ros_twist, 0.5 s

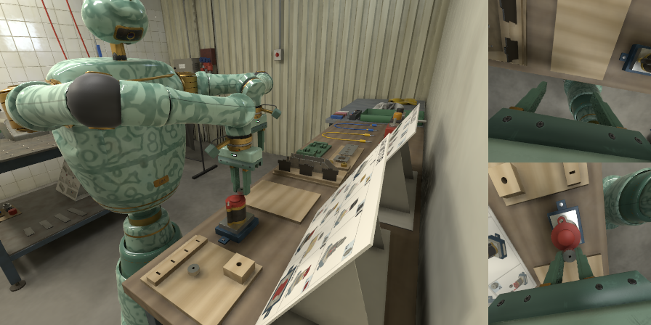R 461 33 114, 0 -1 -100, -100 1 0, 23. L 381 223 149, 0 0 -100, -5 -100 0, 84. Base. Camera 811 -444 433, -53 76 -38, 83 56 -5

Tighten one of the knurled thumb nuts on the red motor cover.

right_twist: {linear: {x: 0.000, y: 0.000, z: 0.000}, angular: {x: 0.00, y: 0.00, z: -2.18}}
right_gripper: {position: 0.000}
left_twist: {linear: {x: 0.000, y: 0.000, z: 0.000}, angular: {x: 0.00, y: 0.00, z: 0.00}}
left_gripper: {position: 0.084}
cmd_vel: {linear: {x: 0.000, y: 0.000}, angular: {z: 0.000}}
